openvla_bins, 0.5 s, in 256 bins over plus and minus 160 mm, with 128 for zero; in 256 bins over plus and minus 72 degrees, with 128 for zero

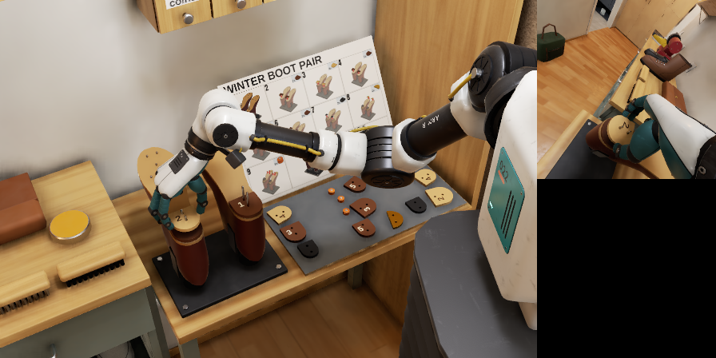R -163 69 1326, 5 73 68, -88 35 -31, 51, tips 15 14 124, 24 80 125, 6 80 125, -10 42 59, -22 41 54. Base. Camera 1912, -4 -73 -68

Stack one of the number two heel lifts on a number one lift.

129 137 137 128 128 128 96 128 128 128 128 128 128 128 128 128 128 128 128 128 128 128 128 128 128
